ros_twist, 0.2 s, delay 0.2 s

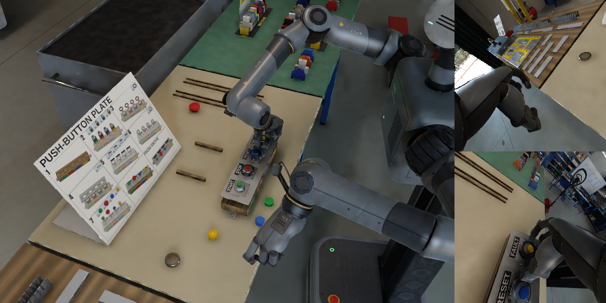R 479 -36 66, 0 1 -100, -45 -89 0, 26, tips 17 17 108, 27 75 109, 6 44 73, -13 40 65. L 440 428 150, 0 1 -100, -58 -82 -1, 29, tips 17 -15 108, 27 -77 109, 6 -44 75, -13 -40 67. Base. Camera 455 949 991, 10 -70 -71, -99 -14 0

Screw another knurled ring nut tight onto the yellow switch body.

right_twist: {linear: {x: 0.008, y: -0.010, z: 0.003}, angular: {x: -0.02, y: -0.04, z: 2.12}}
right_gripper: {position: 0.026}
right_thumb: {thumb_x: 0.000, thumb_y: 0.000, thumb_z: 0.000}
right_index: {index_x: 0.000, index_y: 0.000, index_z: 0.000}
right_middle: {middle_x: 0.000, middle_y: -0.003, middle_z: 0.006}
right_ring: {ring_x: 0.000, ring_y: 0.000, ring_z: 0.000}
left_twist: {linear: {x: 0.000, y: 0.000, z: 0.000}, angular: {x: 0.00, y: 0.00, z: 0.00}}
left_gripper: {position: 0.029}
left_thumb: {thumb_x: 0.000, thumb_y: 0.000, thumb_z: 0.000}
left_index: {index_x: 0.000, index_y: 0.000, index_z: 0.000}
left_middle: {middle_x: 0.000, middle_y: 0.000, middle_z: 0.000}
left_ring: {ring_x: 0.000, ring_y: 0.000, ring_z: 0.000}
cmd_vel: {linear: {x: 0.000, y: 0.000}, angular: {z: 0.00}}
